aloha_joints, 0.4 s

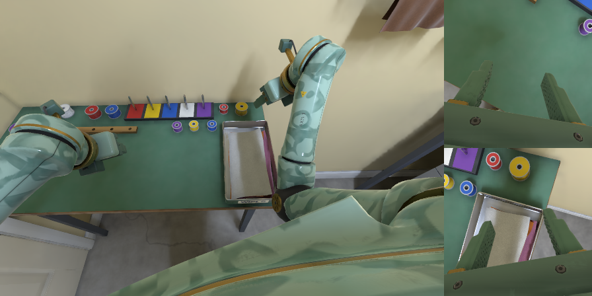R joints 26 -6 19 122 121 148 92, 478 -299 185, 49 8 -87, 16 -99 0, 62. L joints 47 36 -54 128 76 -127 109, 448 153 184, 50 -1 -87, -1 -100 1, 62. Torso joints 372. Base. Head -20 57. Camera 119 -23 595, 51 -19 -84, -35 -94 0
[0.816, 0.629, -0.945, 2.237, 1.331, -2.222, 1.902, 0.56, 0.448, -0.106, 0.332, 2.127, 2.114, 2.592, 1.607, 0.56, 0.372, 0.000, 0.000, 0.000, -0.353, 1.001]

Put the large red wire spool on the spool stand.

[0.816, 0.629, -0.945, 2.236, 1.330, -2.221, 1.901, 0.56, 0.449, -0.106, 0.331, 2.126, 2.114, 2.591, 1.608, 0.56, 0.372, 0.050, 0.115, -0.136, -0.354, 1.001]
